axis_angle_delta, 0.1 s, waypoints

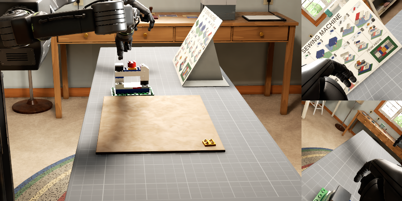R 382 71 138, -6 2 -100, -6 100 2, 29, tips 12 10 91, 13 68 92, 5 36 59, -8 34 52, -18 33 46. L 483 340 202, 0 -1 -100, -100 1 0, 44, tips 13 -11 104, 20 -67 105, 5 -67 105, -9 -34 55, -18 -32 50. Base. Camera 392 -1668 565, 6 94 -32, 100 -6 0

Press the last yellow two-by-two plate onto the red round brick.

right position: 3.4 -7.0 1.9; rotation: -0.01 -0.04 -1.00 11.9; gripper: 3.0; thumb: 0.0 -0.1 0.1; index: 0.0 0.1 0.0; middle: 0.0 0.0 0.3; ring: 0.0 0.0 0.3; little: 0.0 0.0 0.1
left position: 0.0 -0.1 0.0; rotation: 0.98 -0.18 -0.03 0.1; gripper: 4.4; thumb: 0.0 0.0 0.0; index: 0.0 0.0 0.0; middle: 0.0 0.0 0.0; ring: 0.0 0.0 0.0; little: 0.0 0.0 -0.1
base: 0.0 0.0 0.0
